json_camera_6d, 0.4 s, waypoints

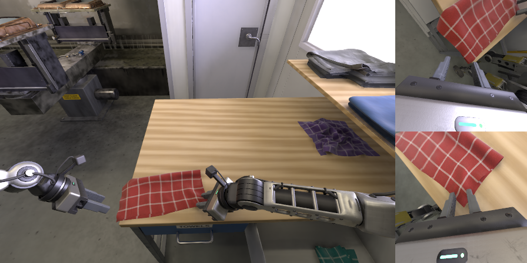R 17 230 551, -52 40 76, 48 -60 64, 26. L -295 223 513, 52 57 64, 65 22 -73, 51. Base. Head 0 43. Camera 1362, 0 -73 -68
{"right": {"position": [0.017, 0.230, 0.551], "rotation": [-0.709, -0.696, -0.118, 0.481, -0.599, 0.640], "gripper": 0.026}, "left": {"position": [-0.295, 0.223, 0.513], "rotation": [0.553, -0.791, 0.260, 0.652, 0.217, -0.726], "gripper": 0.051}, "base": [0.000, 0.000, 0.000], "head": [-0.002, 0.750]}

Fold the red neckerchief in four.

{"right": {"position": [0.017, 0.230, 0.551], "rotation": [-0.709, -0.695, -0.118, 0.481, -0.600, 0.639], "gripper": 0.026}, "left": {"position": [-0.303, 0.219, 0.520], "rotation": [0.343, -0.871, 0.352, 0.673, -0.034, -0.739], "gripper": 0.051}, "base": [0.000, 0.000, 0.000], "head": [-0.002, 0.751]}
